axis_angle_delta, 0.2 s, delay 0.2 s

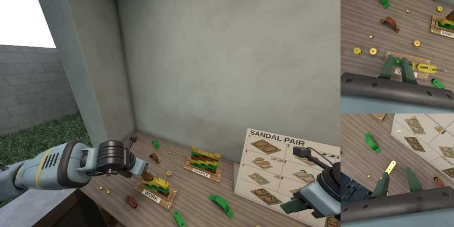R 427 -296 180, 23 13 -97, 50 -86 0, 40. L 515 191 124, 53 -15 -83, -28 -96 -1, 21. Base. Camera 194 15 548, 89 15 -43, 16 -99 0

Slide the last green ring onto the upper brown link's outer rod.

right position: 0.0 0.0 0.0
left position: 0.0 0.0 -1.8; rotation: -0.20 0.98 -0.01 0.5; gripper: 0.0
